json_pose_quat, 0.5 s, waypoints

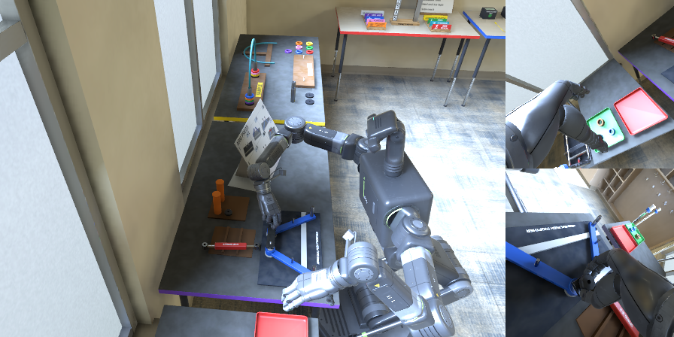R 462 -87 92, 0 0 -100, -33 94 0, 27, tips 14 25 124, 24 67 126, 6 67 125, -11 43 56, -22 42 51. L 451 460 371, 0 0 -100, -98 21 0, 96, tips 15 12 123, 21 -106 124, 4 -106 125, -13 -107 122, -28 -104 102. Base. Camera 664 1043 1313, -8 -77 -63, -99 10 0
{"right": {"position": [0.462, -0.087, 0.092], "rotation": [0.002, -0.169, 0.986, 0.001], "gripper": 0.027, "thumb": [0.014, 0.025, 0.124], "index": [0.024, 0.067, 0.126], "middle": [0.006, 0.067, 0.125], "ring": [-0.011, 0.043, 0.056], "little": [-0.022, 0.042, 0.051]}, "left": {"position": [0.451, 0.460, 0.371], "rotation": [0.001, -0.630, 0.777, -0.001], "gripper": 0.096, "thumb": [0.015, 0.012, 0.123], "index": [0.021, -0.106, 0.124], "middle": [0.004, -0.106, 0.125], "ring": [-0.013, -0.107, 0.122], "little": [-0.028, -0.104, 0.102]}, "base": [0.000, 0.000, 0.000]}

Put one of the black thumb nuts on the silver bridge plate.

{"right": {"position": [0.462, -0.088, 0.092], "rotation": [0.000, 0.009, 1.000, 0.000], "gripper": 0.012, "thumb": [0.016, 0.043, 0.119], "index": [0.023, 0.057, 0.123], "middle": [0.005, 0.057, 0.122], "ring": [-0.010, 0.043, 0.056], "little": [-0.021, 0.041, 0.051]}}
